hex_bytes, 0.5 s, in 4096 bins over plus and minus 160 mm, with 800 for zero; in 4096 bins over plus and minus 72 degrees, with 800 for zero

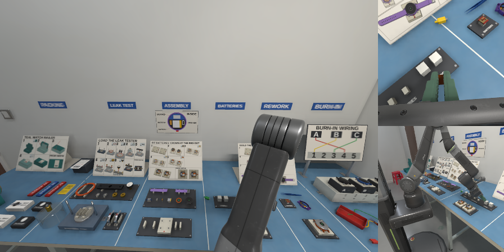R 417 659 523, 37 76 53, 78 5 -62, 9. Base. Camera 742, 0 35 94, 100 0 0

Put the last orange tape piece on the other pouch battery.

4BC8A05BC554809B23F19800800800
